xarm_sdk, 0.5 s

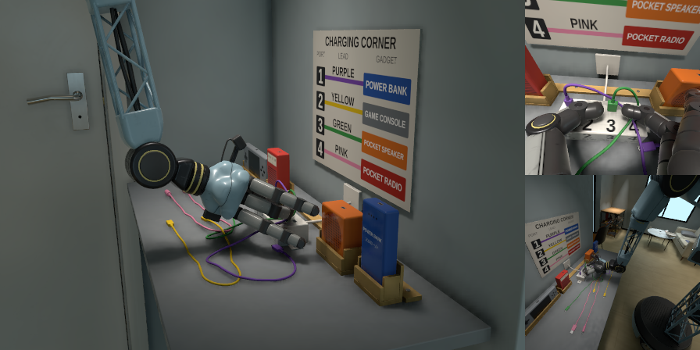R 700 491 56, 83 38 -41, 42 -91 2, 27, tips 0 -26 158, 30 119 162, 0 24 159, -30 122 159. Camera 773 -484 393, -11 96 -27, 99 11 -2
arm.set_servo_cartesian([700.4, 491.3, 56.4, 177.7, -65.9, 27.0])
arm.set_gripper_position(149)
arm.move_thumb(0.0, -25.8, 157.8)
arm.move_index(30.3, 119.0, 161.7)
arm.move_middle(0.0, 24.2, 159.5)
arm.move_ring(-30.3, 122.4, 159.0)

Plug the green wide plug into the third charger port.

arm.set_servo_cartesian([691.1, 485.4, 58.5, 178.9, -65.9, 25.5])
arm.set_gripper_position(176)
arm.move_thumb(0.0, -26.6, 157.6)
arm.move_index(30.3, 125.4, 155.7)
arm.move_middle(0.0, 27.9, 160.2)
arm.move_ring(-30.3, 124.7, 157.0)
